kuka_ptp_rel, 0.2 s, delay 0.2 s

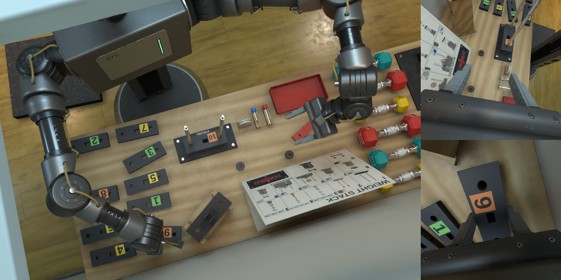R joints 96 11 -123 63 -64 20 -101, 641 -196 38, 0 0 -100, 91 -42 0, 56. L joints 126 52 -125 86 -63 58 -145, 527 342 287, -10 -63 -77, -99 15 0, 72. Torso joints 696. Base. Camera 620 11 1311, -16 8 -98, 42 91 0

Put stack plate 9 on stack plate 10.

R: PTP_REL {A1 -0.89, A2 -1.61, A3 -0.44, A4 -4.38, A5 -0.45, A6 1.40, A7 1.39}
R: GRIP(45.9)
